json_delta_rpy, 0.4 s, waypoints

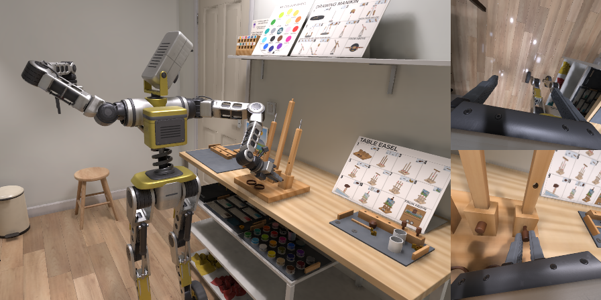R -367 -416 81, -18 -79 -58, -91 -9 41, 15. L 382 315 329, 0 0 -100, 0 -100 0, 110. Base. Camera -1333 499 612, 80 -52 -29, -54 -84 3

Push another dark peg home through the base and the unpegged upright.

{"right": {"position": {"x": -0.2, "y": -10.1, "z": -2.1}, "grip": 0.00}, "base": {"forward": -0.1, "left": 0.0, "turn_left": 0.0}}
